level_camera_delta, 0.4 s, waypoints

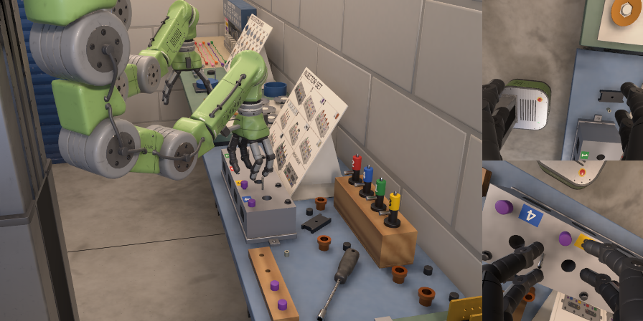R 13 546 1177, 0 100 1, -64 0 77, 45, tips 18 -29 147, 18 32 149, -18 29 146, -18 -33 148. L -177 482 1593, 0 100 0, 96 0 26, 126, tips 18 74 147, 18 -74 147, -18 -74 147, -18 74 147. Base. Camera 682, -1 41 91, 100 2 0

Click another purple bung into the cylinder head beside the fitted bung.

R500501500500500500497t500500500i500498499m500499501r500504499 L501500500500500500500 B500500500
